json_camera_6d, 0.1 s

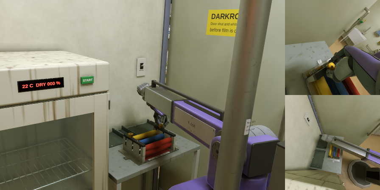R 109 173 1428, -5 96 27, 93 14 -34, 19, tips 16 29 122, 24 63 122, 7 64 122, -8 29 64, -17 31 57. Base. Camera 652, 5 -96 -26
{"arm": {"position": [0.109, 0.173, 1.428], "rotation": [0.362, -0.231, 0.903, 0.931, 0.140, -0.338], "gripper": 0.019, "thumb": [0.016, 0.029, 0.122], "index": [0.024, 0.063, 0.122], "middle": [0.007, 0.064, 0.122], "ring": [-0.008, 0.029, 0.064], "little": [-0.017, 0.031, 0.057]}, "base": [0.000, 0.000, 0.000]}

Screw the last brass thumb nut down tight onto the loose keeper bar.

{"arm": {"position": [0.110, 0.173, 1.426], "rotation": [0.415, -0.212, 0.885, 0.908, 0.152, -0.390], "gripper": 0.005, "thumb": [0.016, 0.042, 0.118], "index": [0.023, 0.060, 0.122], "middle": [0.006, 0.058, 0.120], "ring": [-0.008, 0.029, 0.063], "little": [-0.016, 0.031, 0.058]}, "base": [0.000, 0.000, 0.000]}
